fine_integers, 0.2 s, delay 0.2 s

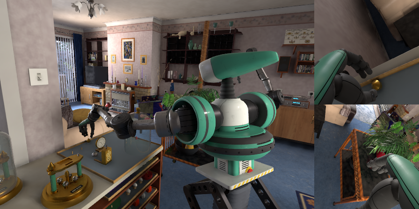R 380 -426 1243, 0 -1 -100, 100 -1 0, 96, tips 15 -12 123, 21 106 124, 4 106 125, -13 107 122, -28 104 102. L 688 515 866, 0 0 -100, -78 -62 0, 31, tips 16 -24 125, 24 -70 126, 7 -70 125, -10 -40 66, -21 -39 59. Base. Camera -452 642 1332, 85 -47 -22, -48 -88 4
37968,-42618,124303,22324,22032,-172,9600,1497,-1205,12306,2111,10565,12424,396,10633,12532,-1254,10669,12163,-2814,10436,10223,68843,51456,86637,28230,-13660,-4,3053,1555,-2434,12451,2375,-6981,12558,655,-6993,12523,-957,-4007,6601,-2125,-3934,5923,0,0,0

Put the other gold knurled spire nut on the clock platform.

37980,-42630,124286,22326,22034,-175,9600,1492,-1200,12307,2113,10562,12425,393,10631,12533,-1256,10666,12164,-2815,10434,10224,68752,51459,85042,28227,-13675,-15,3080,1542,-2440,12453,2371,-6957,12561,658,-7009,12529,-957,-4008,6613,-2079,-3855,5859,-1,2,-2
